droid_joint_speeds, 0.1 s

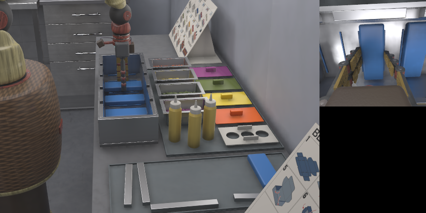R joints -39 21 38 100 -1 21 37, 410 306 45, 1 0 -100, 4 -100 0, 55. Torso joints 355. Base. Camera 424 -1225 749, 8 88 -47, 100 -8 1

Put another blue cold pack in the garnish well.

[-0.01, 0.00, 0.01, 0.01, 0.00, -0.02, 0.01, 0.62, 0.000, 0.000, 0.000, 0.00]
